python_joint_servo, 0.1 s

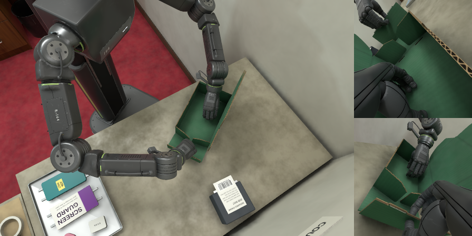R joints 46 48 -49 87 96 -67 -56, 525 -202 79, 2 9 -100, 22 97 9, 0, tips 13 24 93, 17 35 88, 5 37 55, -8 34 50, -18 33 45. L joints 58 31 -78 87 74 -46 -31, 529 26 15, 14 1 -99, -21 98 -2, 40, tips 12 -13 104, 18 -66 105, 3 -66 105, -11 -66 102, -23 -68 91. Torso joints 721. Base. Camera 597 -437 950, -17 36 -92, 88 48 3
right.servo_j([0.807, 0.843, -0.853, 1.515, 1.675, -1.177, -0.972])
right.gripper.move(0.000)
right.move_thumb(0.013, 0.024, 0.093)
right.move_index(0.017, 0.035, 0.088)
right.move_middle(0.005, 0.037, 0.055)
right.move_ring(-0.008, 0.034, 0.050)
right.move_little(-0.018, 0.033, 0.045)
left.servo_j([1.009, 0.533, -1.363, 1.511, 1.294, -0.799, -0.541])
left.gripper.move(0.040)
left.move_thumb(0.012, -0.013, 0.104)
left.move_index(0.018, -0.066, 0.105)
left.move_middle(0.003, -0.066, 0.105)
left.move_ring(-0.011, -0.066, 0.102)
left.move_little(-0.023, -0.068, 0.091)
torso.move(0.721)
base.move(0.000, 0.000, 0.000)

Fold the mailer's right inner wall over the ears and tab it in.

right.servo_j([0.924, 0.790, -0.921, 1.579, 1.593, -1.250, -0.807])
right.move_thumb(0.016, 0.041, 0.082)
right.move_index(0.021, 0.023, 0.076)
right.move_middle(0.005, 0.037, 0.054)
right.move_ring(-0.009, 0.034, 0.048)
right.move_little(-0.018, 0.033, 0.044)
left.servo_j([1.004, 0.520, -1.373, 1.489, 1.286, -0.801, -0.546])
left.gripper.move(0.045)
left.move_index(0.019, -0.075, 0.106)
left.move_ring(-0.011, -0.065, 0.102)
